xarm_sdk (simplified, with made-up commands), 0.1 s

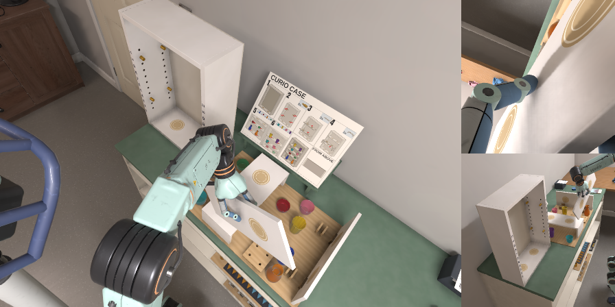R 371 -41 326, -22 -53 -82, 94 -34 -3, 24, tips 0 -8 147, 22 14 148, -21 14 147. Base. Camera 73 -134 1071, 51 26 -82, 53 -85 7
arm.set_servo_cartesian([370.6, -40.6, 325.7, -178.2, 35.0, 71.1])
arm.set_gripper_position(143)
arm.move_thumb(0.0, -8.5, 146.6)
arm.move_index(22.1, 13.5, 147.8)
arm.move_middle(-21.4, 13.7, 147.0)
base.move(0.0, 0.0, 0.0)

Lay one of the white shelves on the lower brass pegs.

arm.set_servo_cartesian([360.9, -3.4, 335.3, -171.8, 39.1, 86.9])
arm.set_gripper_position(55)
arm.move_thumb(0.0, 10.1, 135.9)
arm.move_index(18.0, -1.2, 143.4)
arm.move_middle(-16.9, -1.2, 142.3)
base.move(0.0, -0.1, 0.0)
